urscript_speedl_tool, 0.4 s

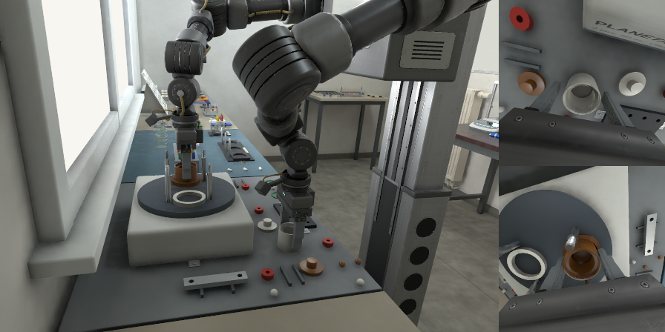R -157 320 866, 0 100 0, -23 0 97, 59. L 115 420 725, 0 100 0, -23 0 97, 78. Base. Camera 454, 1 33 94, 100 -4 0

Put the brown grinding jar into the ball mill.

speedl(in_tool([-0.001, 0.000, 0.002, 0.00, 0.00, 0.00]), a=5) # right
rq_move(89) # right
speedl(in_tool([0.000, 0.000, 0.001, 0.02, 0.01, 0.00]), a=5) # left
rq_move(162) # left
set_base([0.000, 0.000, 0.000])
